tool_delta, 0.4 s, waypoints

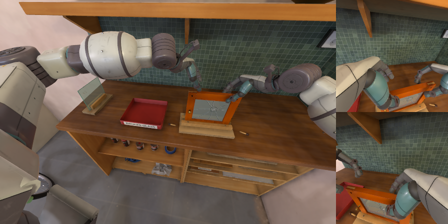R 300 364 504, -57 82 8, 13 -1 99, 41, tips 21 28 153, 30 88 154, 6 89 154. L 145 304 524, 57 82 -8, -14 0 -99, 58, tips 21 -19 153, 30 -97 155, 6 -97 154. Base. Head 22 43. Camera 605, 0 69 73, 100 0 0

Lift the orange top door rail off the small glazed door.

R500498500500499500487t501507500i500493500m499493500 L487499527500500500485t500493500i500508500m500509500 B500500500
